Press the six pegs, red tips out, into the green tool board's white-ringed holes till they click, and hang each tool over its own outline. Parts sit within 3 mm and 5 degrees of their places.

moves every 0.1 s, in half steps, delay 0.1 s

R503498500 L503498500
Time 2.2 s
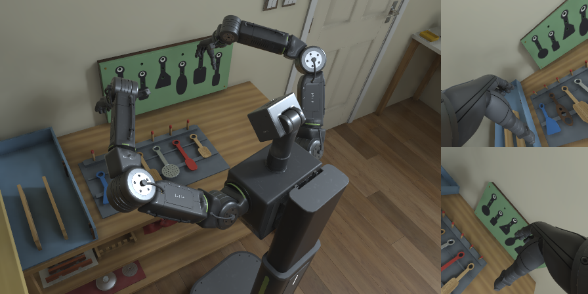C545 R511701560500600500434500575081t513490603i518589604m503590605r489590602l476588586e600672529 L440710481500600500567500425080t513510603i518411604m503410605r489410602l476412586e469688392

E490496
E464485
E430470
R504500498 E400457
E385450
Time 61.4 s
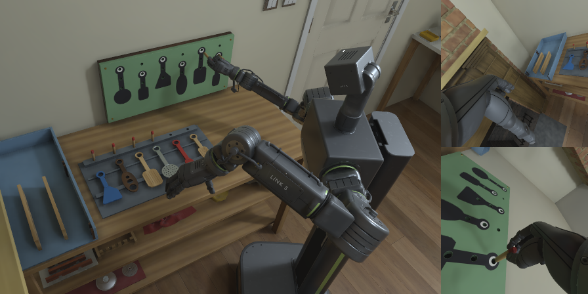C545 R519741624448501586422458454003t513532604i521548605m504546604r491536547l482535543e626761564 L504680389500600500600500500080t513510603i518411604m503410605r489410602l476412586e590658351

hold
hold
hold
R498502511503496500500
R495504521504490502500t502510497i497491497m501497500
R493502525
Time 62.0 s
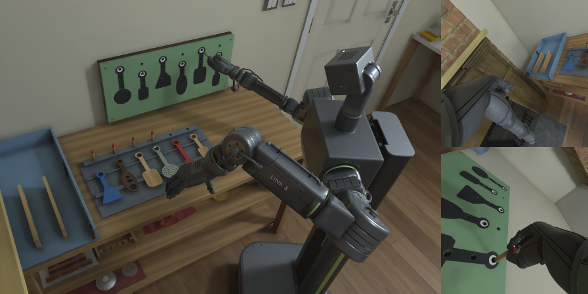C545 R519741625448500585423458453003t513532604i521548605m504546604r491536547l482535543e625761564 L504680389500600500600500500080t513510603i518411604m503410605r489410602l476412586e590658351

R493498518
R492494513500498500500
R492492509
R493494510
R492496513
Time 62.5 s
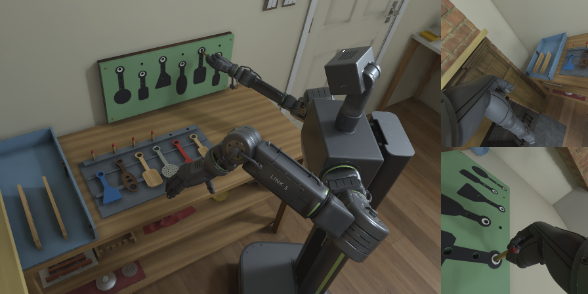C545 R517741629445499583425458449003t513532604i520549606m505546605r491536547l482535543e623758567 L504680389500600500600500500080t513510603i518411604m503410605r489410602l476412586e590658351

R493500515
R493502518
hold
hold
hold
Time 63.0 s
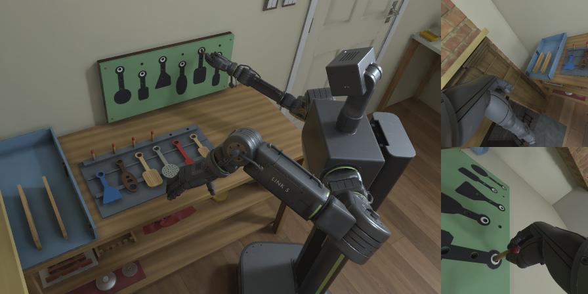C545 R516740630444498583425458449003t513532604i520549606m505546605r491536547l482535543e621757569 L505680388500600500600500500080t513510603i518411604m503410605r489410602l476412586e590658351

R497502510
hold
hold
R503504500
R508502494
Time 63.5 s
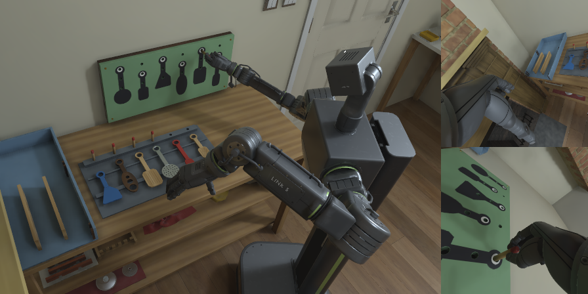C545 R516740630444498583425458449003t513532604i520549606m505546605r491536547l482535543e621757569 L505680388500600500600500500080t513510603i518411604m503410605r489410602l476412586e590658351

R510502490
R512500486
R511498484
R509496486
hold
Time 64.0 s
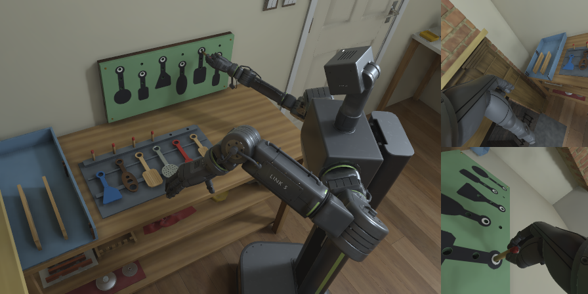C545 R517741628445499583425458449003t513531604i520549606m505546605r491536547l482535543e623758567 L504680389500600500600500500080t513510603i518411604m503410605r489410602l476412586e590658351

R505498496
hold
hold
Rt500510496m500499499
hold
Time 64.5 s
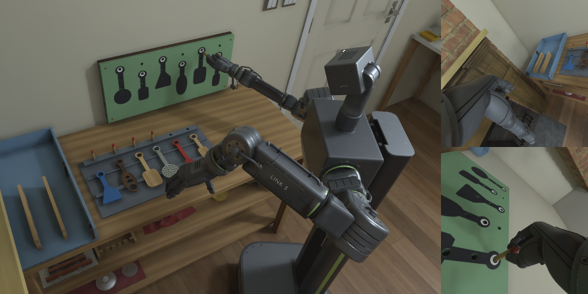C545 R518741627445499583425458449003t513531604i520549606m505546605r491536547l482535543e624759567 L504680389500600500600500500080t513510603i518411604m503410605r489410602l476412586e590658351

hold
hold
R502502499509498506500
R503504498518496511500
hold
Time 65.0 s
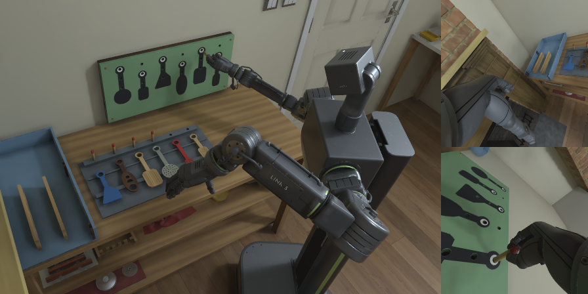C545 R518740627444498583425458449003t513531604i520549606m505546605r491536547l482535543e624759567 L504680389500600500600500500080t513510603i518411604m503410605r489410602l476412586e590658351

R502502496510498507500
hold
hold
hold
R502502503500496500500
